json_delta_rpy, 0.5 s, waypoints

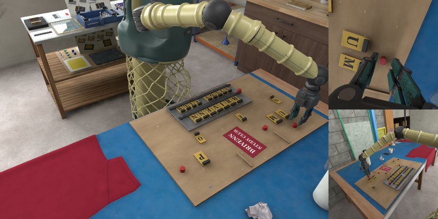R 957 -137 66, -1 0 -100, 96 -29 -1, 34. Base. Camera 1056 -1213 845, -50 58 -64, 76 65 0

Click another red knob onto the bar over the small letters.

{"arm": {"position": {"x": -0.4, "y": 0.7, "z": -32.9}, "rotation": {"roll": -0.1, "pitch": -0.2, "yaw": 0.0}}}
